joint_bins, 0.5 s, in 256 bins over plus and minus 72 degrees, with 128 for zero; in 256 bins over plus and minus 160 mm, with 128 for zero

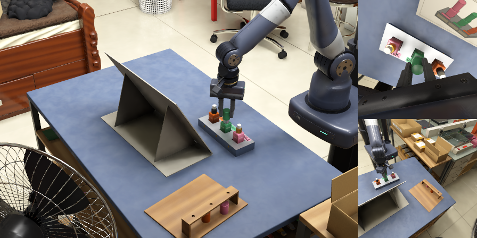R joints 17 31 97 0 53 -58, 450 -121 104, 0 0 -100, 65 -76 -1, 25. Torso joints 432. Base. Camera 1508 997 1150, -50 -65 -57, -79 61 -1

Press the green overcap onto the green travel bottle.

128 132 130 128 123 128 2 128 128 128 128
